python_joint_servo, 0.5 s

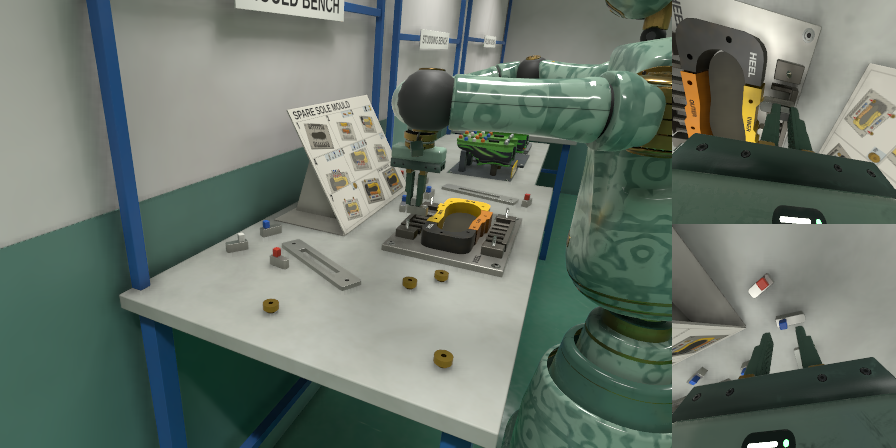R joints 108 47 -110 74 -108 91 12, 590 -363 78, 0 0 -100, -25 -97 0, 33. L joints 103 21 -98 99 -120 99 138, 482 55 89, 0 0 -100, 100 1 0, 12. Torso joints 255. Base. Camera 198 1003 409, 42 -83 -37, -89 -46 3
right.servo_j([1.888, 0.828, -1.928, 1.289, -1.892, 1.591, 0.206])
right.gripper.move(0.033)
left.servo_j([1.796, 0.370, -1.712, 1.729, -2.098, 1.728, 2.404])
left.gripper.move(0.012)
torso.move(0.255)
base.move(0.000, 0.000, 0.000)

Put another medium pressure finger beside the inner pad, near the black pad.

right.servo_j([1.852, 0.820, -1.922, 1.277, -1.892, 1.558, 0.219])
left.servo_j([1.763, 0.371, -1.724, 1.738, -2.123, 1.704, 2.428])
left.gripper.move(0.000)
